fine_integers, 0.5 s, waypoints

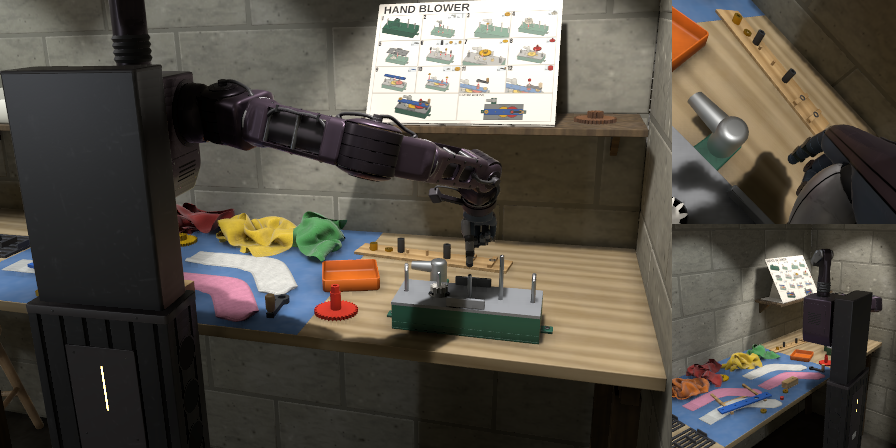R 220 -585 115, -14 0 -99, 99 2 -14, 60, tips 13 -10 103, 13 88 104, 5 37 62, -8 33 57, -18 33 51. Base. Camera -1067 -665 579, 92 25 -29, 25 -97 -4
22022,-58543,11534,-21254,-21733,1426,6042,1263,-1042,10298,1251,8846,10360,513,3673,6246,-843,3298,5675,-1780,3257,5076,0,0,0

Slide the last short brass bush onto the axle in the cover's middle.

24986,-56443,11835,-21016,-22154,1263,4187,1313,296,9907,1251,7248,9572,519,3690,6241,-841,3391,5557,-1738,3253,5098,-7,5,0
